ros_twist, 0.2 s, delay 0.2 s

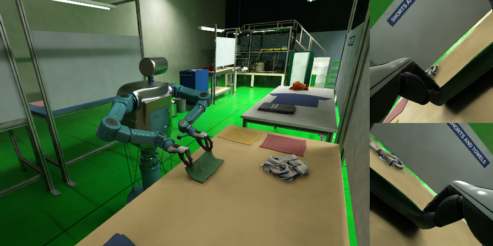R 547 -248 869, 53 -1 -85, 85 -3 53, 0, tips 16 36 125, 21 50 126, 6 49 125. L 553 -44 869, 53 -1 -85, -85 3 -53, 0, tips 15 -36 125, 21 -49 125, 4 -51 125. Base. Camera 1040 -1016 1435, -52 78 -34, 84 55 -3

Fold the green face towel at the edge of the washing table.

right_twist: {linear: {x: -0.087, y: 0.003, z: -0.042}, angular: {x: -0.03, y: -0.09, z: 0.00}}
right_gripper: {position: 0.000}
right_thumb: {thumb_x: 0.000, thumb_y: 0.000, thumb_z: 0.000}
right_index: {index_x: 0.000, index_y: 0.000, index_z: 0.000}
right_middle: {middle_x: 0.000, middle_y: 0.000, middle_z: 0.000}
left_twist: {linear: {x: -0.081, y: 0.003, z: -0.043}, angular: {x: -0.03, y: -0.08, z: 0.00}}
left_gripper: {position: 0.000}
left_thumb: {thumb_x: 0.000, thumb_y: 0.000, thumb_z: 0.000}
left_index: {index_x: 0.000, index_y: 0.000, index_z: 0.000}
left_middle: {middle_x: 0.000, middle_y: 0.000, middle_z: 0.000}
cmd_vel: {linear: {x: 0.000, y: 0.000}, angular: {z: 0.00}}
